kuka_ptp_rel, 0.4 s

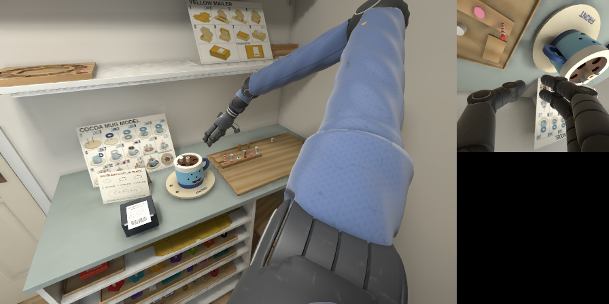R joints 6 118 -39 99 -18 30 26, 626 -811 173, 51 24 -83, -1 96 27, 26, tips 0 -25 177, 15 24 178, -15 23 178. Torso joints 725. Base. Head -60 32. Camera 98 -88 663, 43 -73 -53, -86 -51 0

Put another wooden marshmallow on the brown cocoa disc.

PTP_REL {A1 -7.57, A2 -4.83, A3 -1.84, A4 -15.78, A5 4.97, A6 15.75, A7 -16.99}
GRIP(25.7)
SET_torso({t1 1.3})
